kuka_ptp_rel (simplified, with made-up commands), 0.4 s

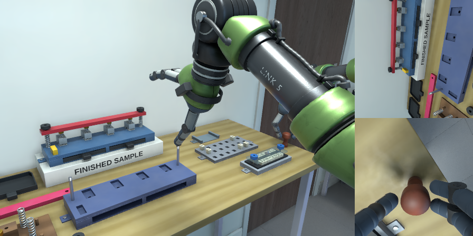R joints 25 34 39 42 -74 82, 620 -392 52, 0 0 -100, -49 -87 0, 34, tips 0 -26 145, 12 26 147, -12 25 147. L joints 0 -9 130 0 -105 0, 519 220 290, 83 0 -55, -55 0 -83, 126, tips 0 75 145, 12 -74 147, -12 -74 147. Torso joints 842. Base. Camera 42 534 471, 77 -54 -34, -57 -82 2

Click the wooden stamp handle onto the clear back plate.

R: PTP_REL {A1 0.07, A2 -0.47, A3 1.09, A4 -0.10, A5 -0.15, A6 0.48}
R: GRIP(21.0)
R: SET_thumb({thumb_x 0.0, thumb_y 4.8, thumb_z 0.0})
R: SET_index({index_x 0.0, index_y -5.8, index_z 0.0})
R: SET_middle({middle_x 0.0, middle_y -5.8, middle_z 0.0})
